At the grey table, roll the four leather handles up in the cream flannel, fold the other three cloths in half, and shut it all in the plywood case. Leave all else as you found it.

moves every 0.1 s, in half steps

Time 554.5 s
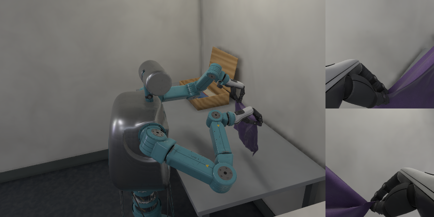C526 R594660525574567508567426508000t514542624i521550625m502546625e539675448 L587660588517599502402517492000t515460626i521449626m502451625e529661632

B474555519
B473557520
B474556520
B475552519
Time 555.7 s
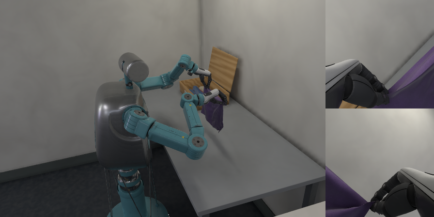C526 R568660582572567516565426515000t514542624i521550625m502546625e520675503 L554660644516599503403517482000t515460626i521449626m502451625e488661684

B498522501
B498529502
R500500503 B498535502
B497541503
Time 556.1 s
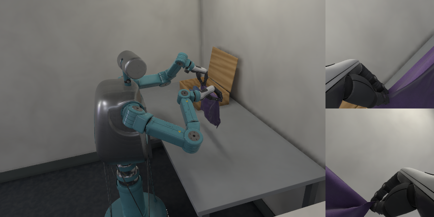C526 R564660596572567516565426515000t514542624i521550625m502546625e517675515 L550660658516599504403517481000t515460626i521449626m502451625e485661696

B496546503
B496551503
B495555503
B495559504
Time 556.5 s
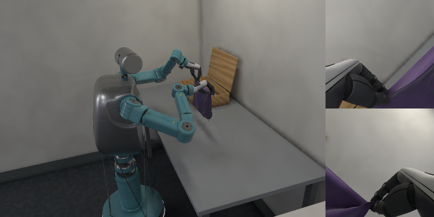C526 R556660621572567517565426516000t514542624i521550625m502546625e510675538 L542660682516599504403517480000t515460626i521449626m502451625e477661718

B495563504
B495566504
B495568504
B495569504
